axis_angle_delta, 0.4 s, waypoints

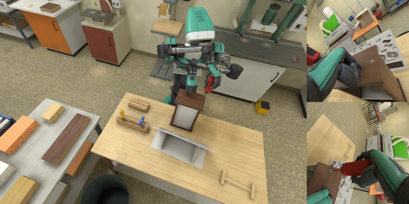R 544 61 499, 35 -19 -92, 49 87 0, 35, tips 16 24 124, 25 79 126, 2 69 124, -12 66 122, -28 69 109. L 504 -49 350, 33 0 -94, -94 -5 -33, 0, tips 21 -44 80, 17 -51 125, 6 -43 74, -10 -40 66, -22 -39 60. Base. Camera 1261 -233 1209, -60 -5 -80, -12 99 3

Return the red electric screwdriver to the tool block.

right position: 0.6 0.0 0.4; rotation: -0.04 0.40 0.92 1.5; gripper: 2.0; thumb: 0.8 1.7 -0.4; index: -0.6 -2.1 -0.4; middle: 0.3 -0.1 -0.1; ring: 0.0 -0.1 -0.1; little: 0.0 0.1 0.0
left position: 0.5 0.0 -1.9; rotation: 0.40 0.92 -0.02 1.9; thumb: 0.0 0.0 0.1; index: -0.1 -0.6 0.1; middle: 0.0 0.0 0.0; ring: 0.0 0.0 0.0; little: 0.0 0.1 0.0
base: 0.0 0.0 0.0
